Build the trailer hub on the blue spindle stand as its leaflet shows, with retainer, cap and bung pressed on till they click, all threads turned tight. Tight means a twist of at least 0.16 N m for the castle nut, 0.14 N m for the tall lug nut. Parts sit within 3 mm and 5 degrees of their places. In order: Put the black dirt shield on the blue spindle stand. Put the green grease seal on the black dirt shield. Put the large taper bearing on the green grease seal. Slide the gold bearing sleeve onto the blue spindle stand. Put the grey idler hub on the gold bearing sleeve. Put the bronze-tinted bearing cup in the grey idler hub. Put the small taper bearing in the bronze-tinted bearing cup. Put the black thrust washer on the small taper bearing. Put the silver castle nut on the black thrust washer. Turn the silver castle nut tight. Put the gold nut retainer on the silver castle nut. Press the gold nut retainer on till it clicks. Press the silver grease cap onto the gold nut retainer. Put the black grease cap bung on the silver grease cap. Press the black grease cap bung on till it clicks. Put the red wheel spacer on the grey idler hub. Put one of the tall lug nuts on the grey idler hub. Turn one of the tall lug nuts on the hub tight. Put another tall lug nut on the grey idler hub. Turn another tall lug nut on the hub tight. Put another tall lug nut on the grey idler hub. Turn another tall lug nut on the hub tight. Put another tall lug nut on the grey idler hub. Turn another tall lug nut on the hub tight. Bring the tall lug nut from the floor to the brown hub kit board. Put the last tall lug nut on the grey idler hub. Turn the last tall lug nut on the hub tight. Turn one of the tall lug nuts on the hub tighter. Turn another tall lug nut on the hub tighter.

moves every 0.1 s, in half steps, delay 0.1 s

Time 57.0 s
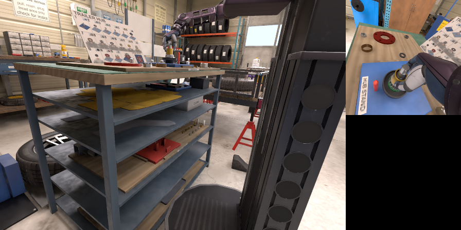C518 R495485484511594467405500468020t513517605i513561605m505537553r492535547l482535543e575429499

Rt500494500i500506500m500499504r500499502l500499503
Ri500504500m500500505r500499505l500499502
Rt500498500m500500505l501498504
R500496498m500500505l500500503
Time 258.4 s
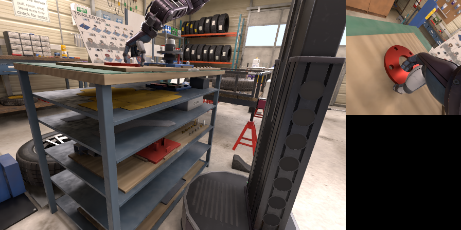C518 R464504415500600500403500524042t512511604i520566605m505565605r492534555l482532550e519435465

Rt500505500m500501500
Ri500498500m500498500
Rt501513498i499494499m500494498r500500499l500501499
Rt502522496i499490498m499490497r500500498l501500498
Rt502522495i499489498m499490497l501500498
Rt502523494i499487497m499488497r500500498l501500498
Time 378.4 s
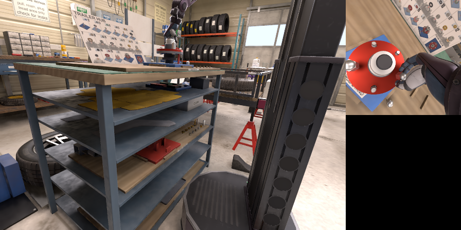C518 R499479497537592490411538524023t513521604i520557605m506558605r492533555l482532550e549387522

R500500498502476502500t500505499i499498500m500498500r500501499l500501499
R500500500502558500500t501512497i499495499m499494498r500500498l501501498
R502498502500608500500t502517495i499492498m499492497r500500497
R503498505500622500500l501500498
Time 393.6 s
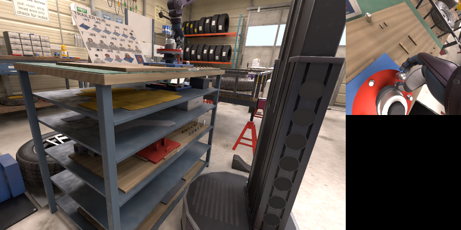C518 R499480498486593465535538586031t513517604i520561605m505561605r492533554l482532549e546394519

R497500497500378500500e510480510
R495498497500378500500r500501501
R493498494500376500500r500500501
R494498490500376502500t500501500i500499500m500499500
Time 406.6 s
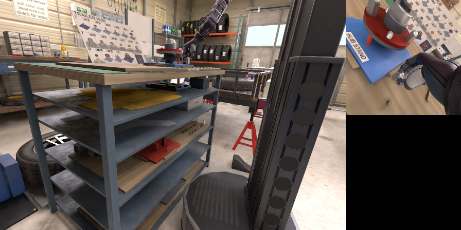C518 R522493503500600500402500522011t512526604i520552605m506548605r492536547l482535543e576399527

R495384493500490500500
R488390487500480500500
R481414484500468498500
R476436478500462498500
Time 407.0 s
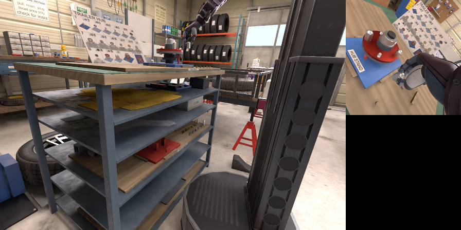C518 R521472502500600501401499514011t512526604i520552605m506548605r492536547l482535543e585386530

R474458476498458500500
R472468478498458500500e498492500
R474478480500458500500
R474482478500458500500
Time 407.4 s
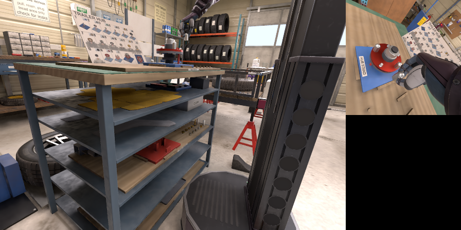C518 R516464498500600500401500488011t512526604i520552605m506548605r492536547l482535543e586382531

R474484478500458500500e475492501
R474486476500456500500e469494500
R474490476500458500500e467490501
R474492476500458500500e459488499
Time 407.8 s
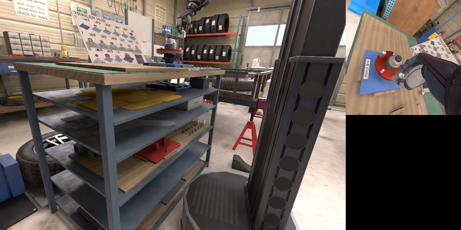C518 R511461494500600500408500461011t512526604i520552605m506548605r492536547l482535543e582381531

R474494478500458500500e456494497
R474494478500458500500e458500495
R474496476500458500500e464502496
R476496476500458500500
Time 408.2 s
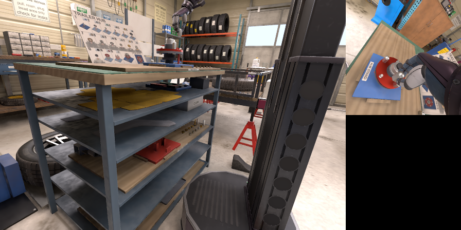C518 R506460491500600500422500438011t512526604i520552605m506548605r492536547l482535543e574379530

R476498476500456500500
R476498476500456500500
R474498476500456502500
R474498476500458502500
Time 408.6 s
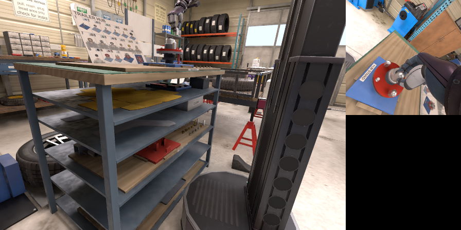C518 R502460487501600500442500418011t512526604i520552605m506548605r492536547l482535543e566381529

R474498476500458500500
R476498476500458500500
R476498476502458500500
R476498476500458500500e451506479
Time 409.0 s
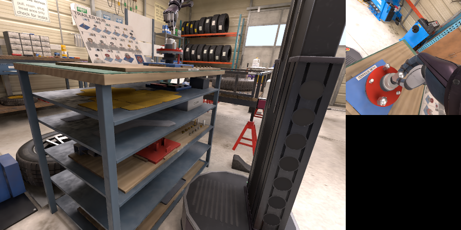C518 R497460483500600500467500406011t512526604i520552605m506548605r492536547l482535543e558384526

R476498476500458500500
R474498478500458500500
R476502476502458500500
R476502476502460500500
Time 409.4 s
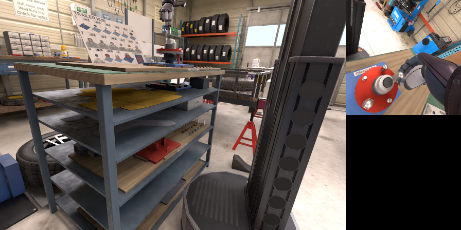C518 R492460479500600500494500400011t512526604i520552605m506548605r492536547l482535543e548386522

R476506476502460500500
R476510478500458500500
R476520478500458500500e441512452
R476530478500460500500e442516447
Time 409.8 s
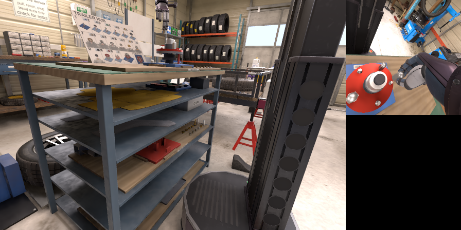C518 R487461475500600500521500402011t512526604i520552605m506548605r492536547l482535543e538389515

R485548484502474500500e459526454
R494560490502488500500e475538464
R501546496
R502520498
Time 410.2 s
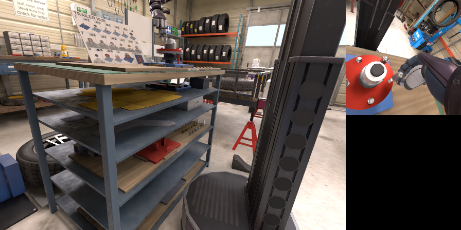C518 R485471473500600500536500407011t512526604i520552605m506548605r492536547l482535543e530394507

R502502498
hold
hold
hold
hold
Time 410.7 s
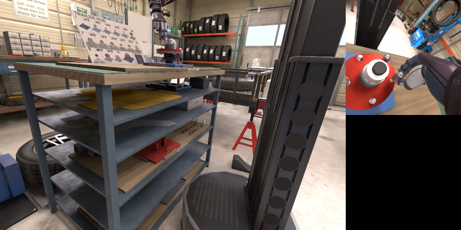C518 R485472473500600500536500407011t512526604i520552605m506548605r492536547l482535543e529396506

R503498497
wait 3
R499498494500498500500
R498500491498498500500
R500510492
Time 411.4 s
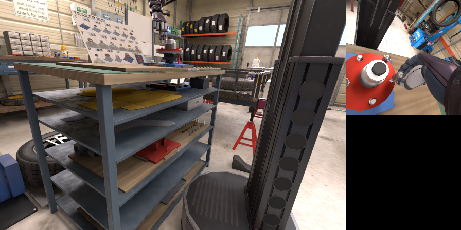C518 R484472473500600500537500407011t512526604i520552605m506548605r492536547l482535543e529396505

R501520496
R502524498
R500524498
R501516496
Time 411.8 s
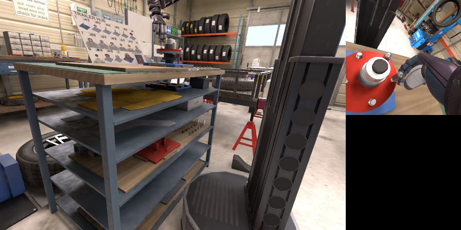C518 R485476473500600499537499407011t512526604i520552605m506548605r492536547l482535543e529398504

hold
hold
R503500497502534500500
R502500498502570500500
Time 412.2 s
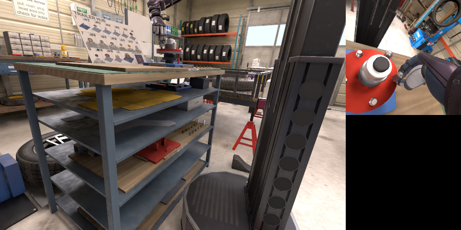C518 R484477472500600499536499407011t512525604i519551605m506547605r492536547l482535543e528400503

R502500498500594500500t503516495m499497498e558484562
R502500500500598500500t503512497i499493498m499498499
R502500500500598500500t502504499i500498499m500499500
R502500498498592500500t501499500i500501500m501501500e531460535
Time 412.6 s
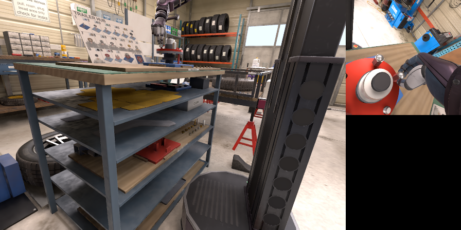C518 R484477473500600501479501402011t510525604i520551605m505548605r492536547l482535543e537397512

R503500497498560502500t501497500i500503500m501503500
R503500497498528502500t501495500i500505500m500505500
Rt502491500i500509500m500513500r500499503l500500502
Rt502491500l500499503
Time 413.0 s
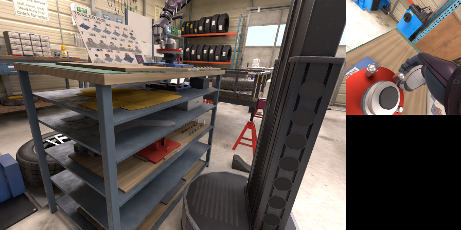C518 R484477473500600499447499415020t511521604i520555605m506552605r492536547l482535543e540392516

R500498498t501497500m500507500r500498506l501498505
Rt501501500l500499503
Rr500500503l500500503
R500500498509478498500r500500502l500500501
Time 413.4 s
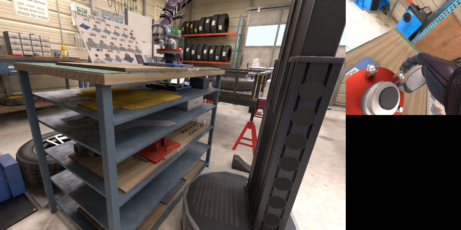C518 R484477473500600499446499416032t512516604i520561605m506562605r492534553l482533547e541392516

R501500496522438492500r500500502l500500501
R501502494535402489500l500500501
R502502492541388492500e429492442
R504504491541384499500l501500501e431482440
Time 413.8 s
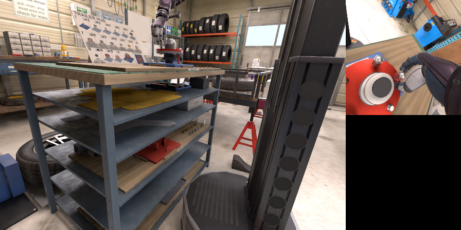C518 R484478473501599514486514402032t513517604i520561605m506562605r492534555l482533549e535392512

R506504493540384506500e442476447
R509504496532384511500t500504500i500496500m500496500e458482458
R508500500519384508500e475490472
R508500502507384504500t500504500i500496500m500496500e484498480
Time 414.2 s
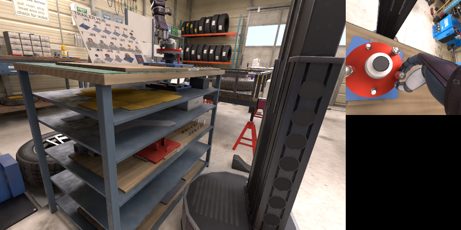C518 R485479473479593530554537424028t513519604i520559605m506559605r492534555l482533550e524389503

R503500503500386500500t500503500i500496500m500496500e489498485
R502500500500434498500t500503500m500496500
R499500496500520500500t500503500i500501500m500501500
R497498493502594500500t499500500i500499500m500499500e506502510
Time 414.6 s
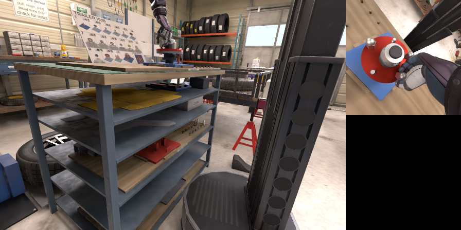C518 R485479473466593515586537465021t513522604i520556605m506556605r492534555l482533550e522389500

R495500493500628502500t500505499i499496499m499496499r500500499l500500499
R495500495500632500500t501511497i499492498m499493498r500500497l500500498e513494517
R493498494500634502500t502515496i499491498m500492497
R495498497500632502500i499492498l500500498e518494522
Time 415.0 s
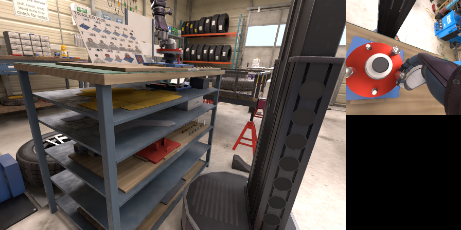C518 R484479473486593535536538415016t512525604i520555605m505554605r492534553l482533548e524389502

R495498497500632502500t502515495i499491497m500492497r500500498l500500498
R494498499500632500500i499490497r500500498e522500523
R494498499500632500500r500500498l501501498e520504521
R496498501500634500500i498491498r500500498
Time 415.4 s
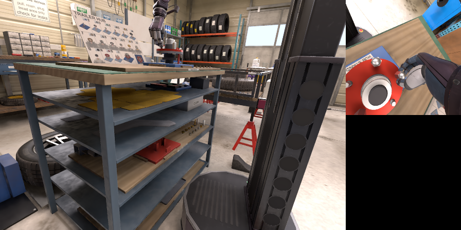C518 R484479473517592534459538417015t512526604i521554605m505553604r492534551l482533546e527388506

R496498501502634502500t502514495i498493498m500494498r500500498l500500498e517506516
R498498502502634502500t503513496m500495498r500501498l500500498
R498498502502634502500t503510497i499494498m500497499
R500496502500634500500t502506499i499497500m500499500e511520504
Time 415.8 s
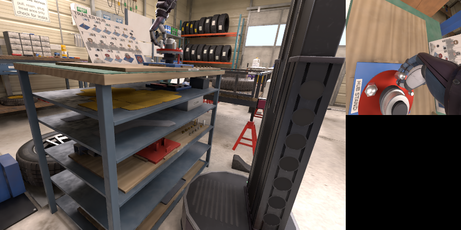C518 R484479474536593510410538478015t512525604i520553605m505552604r492534548l482534544e530389509

R500496502500634500500t500501500i500501500m500501500r500499501l500500501
R498498500500582500500t500499500i500503500m500503500
R499500496502492500500t501497500i500505500m500505500e495496497
R498500491502410498500t502495499i500507500m500507500r500500502l500500501
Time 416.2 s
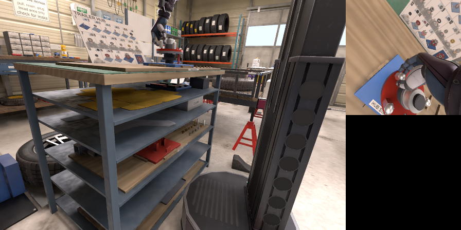C518 R484479474534593484416537539020t510522604i520555605m505554604r492534549l482534544e532393510

R500498490500374498500t503495500r500500503l500500502
R502498492500368498500t502497500m500504501l500499503
R506498493500368500500l500500503
R506500493500368500500r500500502
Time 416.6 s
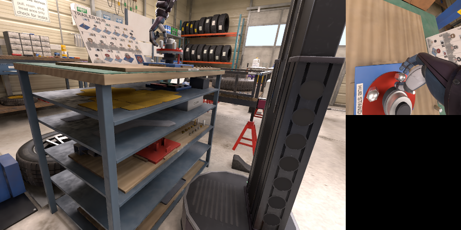C518 R484479473534592517417538460031t513517604i520561605m505561605r492534552l482533547e530389509

R506500491500366500500l500500501
R506500493500366498500l500500501e489508485
R507498495500366498500r499500502l500499502e491514486
R509498498500366498500
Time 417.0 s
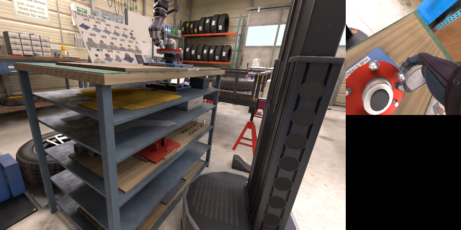C518 R484479473514592536467538414031t513517604i520561605m505561605r492533554l482534549e529390507

R511498496498366500500e491514486
R508498500498368500500t500504500i500496500m500495500e482504480
R506498501500368500500
R505500503502368500500t500504500i500496500m500494500
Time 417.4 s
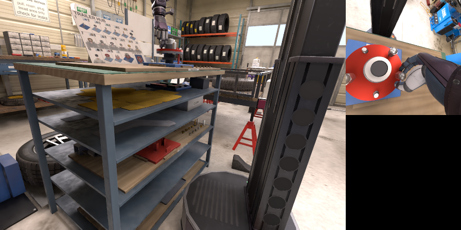C518 R485479473482593533545537419027t513519604i520559605m505559606r491533555l482533550e527392504

R505500503500368498500t499503500i500496500
R503500503500392498500t499503500i500501500m500500499e487494485
R502498500500438498500t500501500i499500500m500499499
Rt501503500i499498500m500496499
